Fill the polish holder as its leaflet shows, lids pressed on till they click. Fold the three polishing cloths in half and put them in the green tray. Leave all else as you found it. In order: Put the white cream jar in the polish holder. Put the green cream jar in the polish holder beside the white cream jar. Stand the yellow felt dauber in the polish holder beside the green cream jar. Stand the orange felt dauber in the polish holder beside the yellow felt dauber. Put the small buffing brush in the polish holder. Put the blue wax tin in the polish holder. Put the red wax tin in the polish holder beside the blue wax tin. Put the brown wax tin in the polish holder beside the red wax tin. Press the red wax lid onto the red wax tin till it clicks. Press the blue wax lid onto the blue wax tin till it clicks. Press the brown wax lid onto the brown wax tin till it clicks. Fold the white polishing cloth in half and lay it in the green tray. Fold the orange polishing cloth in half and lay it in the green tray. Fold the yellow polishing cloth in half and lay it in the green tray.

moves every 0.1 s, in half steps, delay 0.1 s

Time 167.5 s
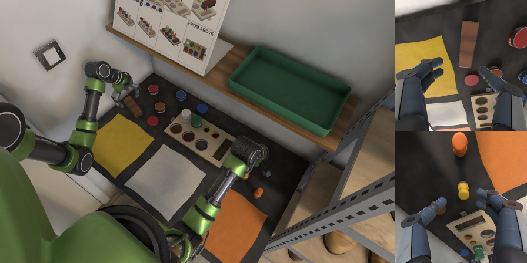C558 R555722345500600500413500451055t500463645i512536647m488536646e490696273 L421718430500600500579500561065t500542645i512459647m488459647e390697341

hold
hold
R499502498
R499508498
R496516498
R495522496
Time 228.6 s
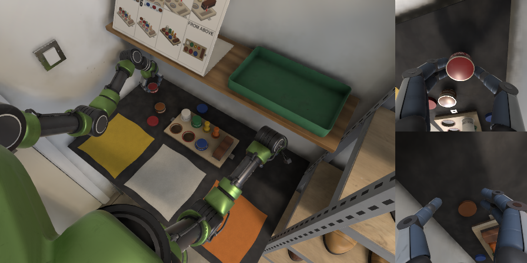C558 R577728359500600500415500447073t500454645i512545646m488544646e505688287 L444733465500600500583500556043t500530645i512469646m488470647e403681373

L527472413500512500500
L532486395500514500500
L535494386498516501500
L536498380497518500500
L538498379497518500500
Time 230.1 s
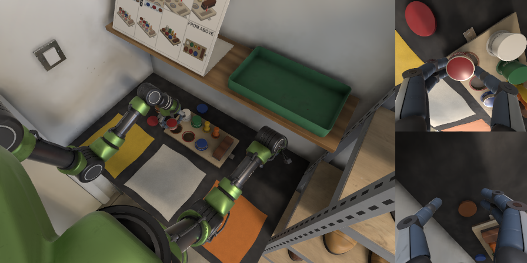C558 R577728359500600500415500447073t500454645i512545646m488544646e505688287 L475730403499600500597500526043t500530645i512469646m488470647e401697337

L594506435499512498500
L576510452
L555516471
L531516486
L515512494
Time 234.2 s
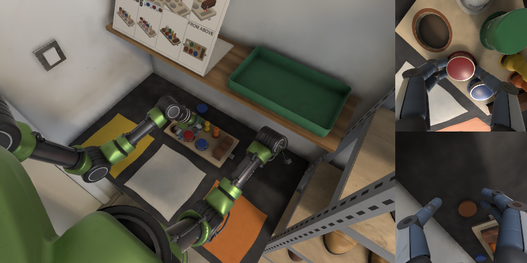C558 R577728359500600500415500447073t500454645i512545646m488544646e505688287 L492737393500600500598500519043t500531645i512470646m488470646e408695336

hold
Lt500492499i500507499m500507499
Lt500501500i500501500m500501500
Lt500501500i500498500m500498500
Lt500502500i500497500m500497500
Lt500503500i500496500m500496500
Lt500508500i500493500m500492500
hold
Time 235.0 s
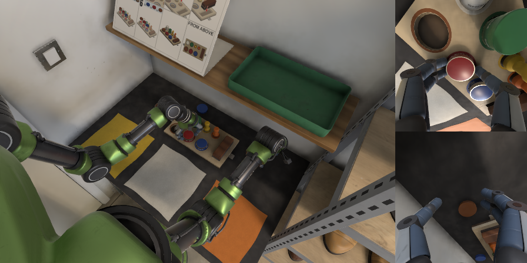C558 R577728359500600500415500447073t500454645i512545646m488544646e505688287 L492737393500600500598500519050t500534645i512466646m488467646e408695337

Lm500493500
Lm500495500
Lm500498500
hold
Lm500501500
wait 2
L496490498t500503500i500496500m500498500
L496480498
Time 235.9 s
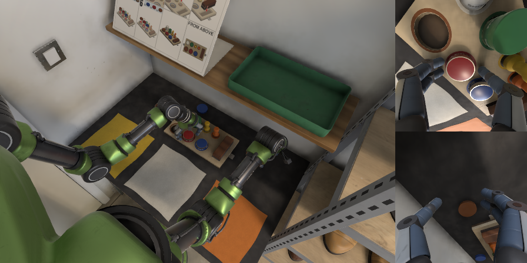C558 R577728359500600500415500447073t500454645i512545646m488544646e505688287 L492737393500600500598500519063t500541645i512461646m488460646e408695336

L491466501
L483456507
L458462524500496500500
L434476541500494500500
L416488554500492500500
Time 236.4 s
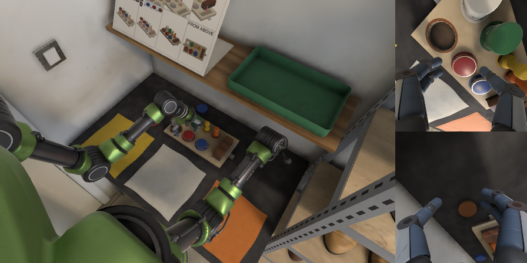C558 R577728359500600500415500447073t500454645i512545646m488544646e505688287 L488731395500600500598500520068t500543645i512457646m488458646e407695337

L407494560500492500500
L406496561500490500500
L407496562500490500500
L414496569501490502500
L422498576501492502500
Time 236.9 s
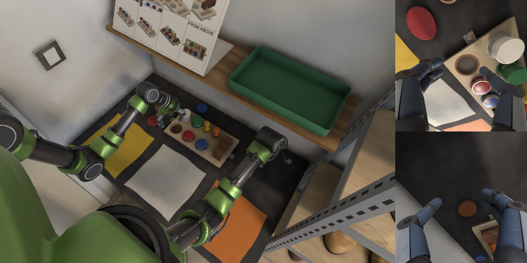C558 R577728359500600500415500447073t500454645i512545646m488544646e505688287 L470730408501600500596499527068t500543645i512457646m488458646e401696338

L436502586501494502500
L449504594500494500500
L459506602500494500500
L463506601
L471508581
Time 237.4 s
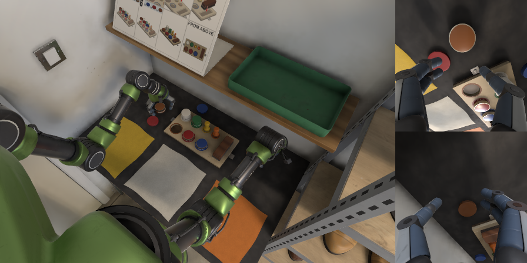C558 R577728359500600500415500447073t500454645i512545646m488544646e505688287 L458731427500600499595500531068t500543645i512457646m488458646e401694346

L481510553
L489508527501498502500
hold
hold
hold
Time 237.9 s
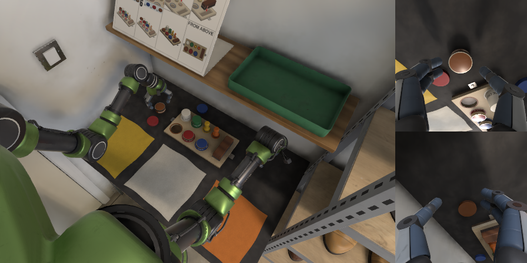C558 R577728359500600500415500447073t500454645i512545646m488544646e505688287 L455732436500600500595500532068t500543645i512457646m488458646e402691353

hold
hold
hold
L500500497
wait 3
L499502498
L499506498
L499514498
L499520498
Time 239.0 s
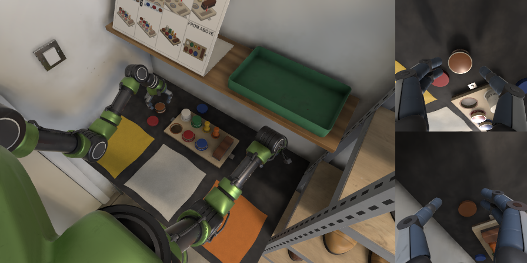C558 R577728359500600500415500447073t500454645i512545646m488544646e505688287 L455733436499600500595501532068t500543645i512457646m488458646e402692353

L498524497
L498524497
L499520498
L499516498
hold
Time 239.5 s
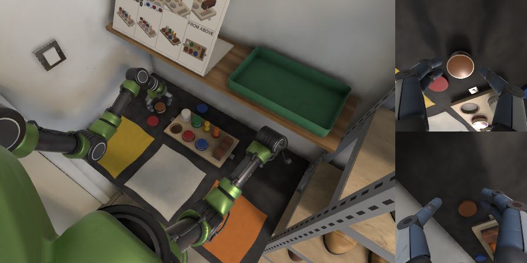C558 R577728359500600500415500447073t500454645i512545646m488544646e505688287 L455738436499600500595501532068t500543645i512457646m488458646e402692353

L499504498
hold
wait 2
Lt500495500i500505500m500505500
hold
Lt500495500i500505500m500505500
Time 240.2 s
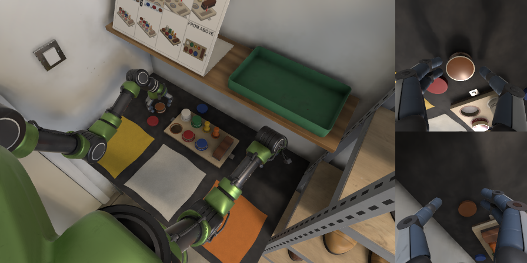C558 R577728359500600500415500447073t500454645i512545646m488544646e505688287 L455739436500600500595501532067t500543645i512458646m488458646e402692352

Lt500495500i500505500m500505500
Lt500495500i500505500m500505500
Lt500495500i500505500m500505500
Lt500496500i500505500m500505500
Lt500496500i500504500m500505500
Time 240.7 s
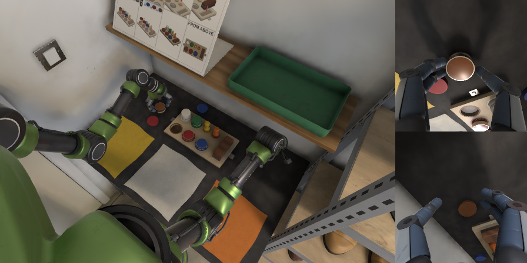C558 R577728359500600500415500447073t500454645i512545646m488544646e505688287 L455739436500600500595501532052t500535645i512466646m488466646e402692352

Lt500496500i500504500m500505500
Lt500501500i500499500m500501500
Lt500494499i500504499m500504499
Lt500487497i500509498m500509498
Lt500482495i500514497m500513497
hold
Lt500484496i500514497m500514497
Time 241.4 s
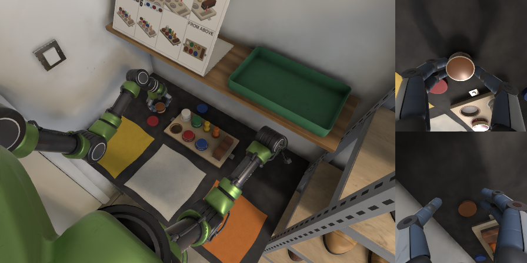C558 R577728359500600500415500447073t500454645i512545646m488544646e505688287 L455739436500600500595501532044t500530644i512469646m488470646e402692352

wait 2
L500490497
L499480496
L501466492
L504456485502502499500
L513460466500504500500
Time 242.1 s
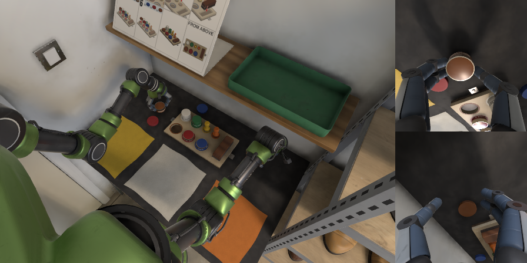C558 R577728359500600500415500447073t500454645i512545646m488544646e505688287 L455737435500600500595500532044t500530644i512469646m488470646e402692352

L524470444500506500500
L533482426500508500500
L539490417499510498500
L542496413499510498500
L543498414500510500500
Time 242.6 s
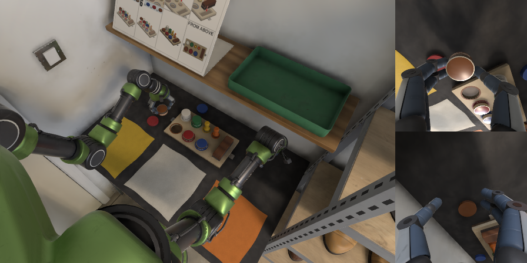C558 R577728359500600500415500447073t500454645i512545646m488544646e505688287 L461731425500600500596500528044t500530644i512469646m488470646e401694346

L544500420500510500500
L549502430500510500500
L551502440
L552504452500506500500
L545506464500506500500
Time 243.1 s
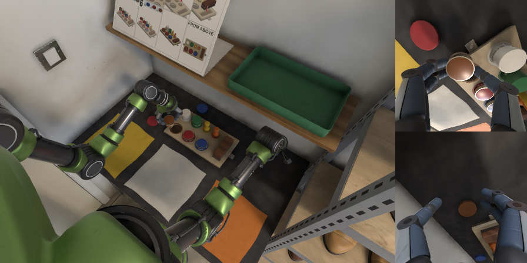C558 R577728359500600500415500447073t500454645i512545646m488544646e505688287 L470731409500600500598500522044t500530644i512469646m488470646e401696339

L535510473
L522510482499502498500
L510510490
hold
hold
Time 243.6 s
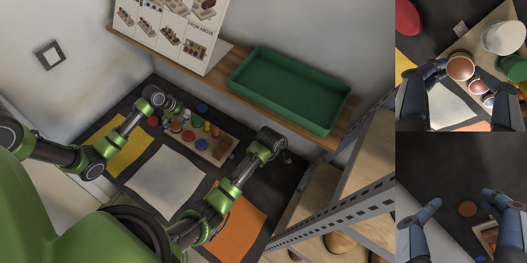C558 R577728359500600500415500447073t500454645i512545646m488544646e505688287 L477733404500600500598500519044t500530644i512469646m488470646e403696338

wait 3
L498500501
hold
L498500501
hold
hold
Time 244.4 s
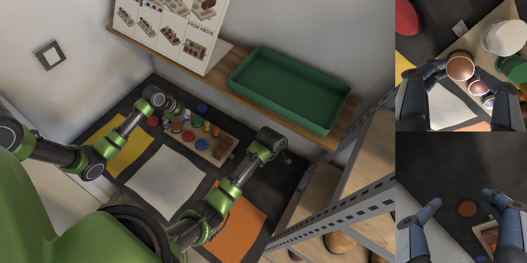C558 R577728359500600500415500447073t500454645i512545646m488544646e505688287 L477734404500600500598500519044t500530644i512469646m488470646e403696338

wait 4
L498500497
L498502497
L499504498
L499504498
L499504498
hold
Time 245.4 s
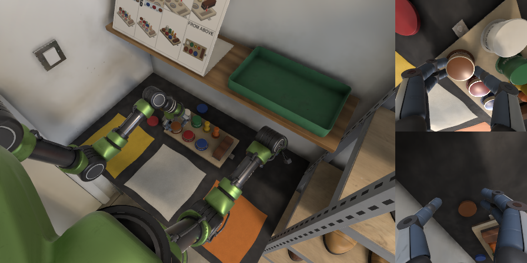C558 R577728359500600500415500447073t500454645i512545646m488544646e505688287 L477735404500600500598500519044t500530644i512469646m488470646e403696338

L497502500
hold
hold
L499498498
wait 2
L499500498
L499502498
L499506498
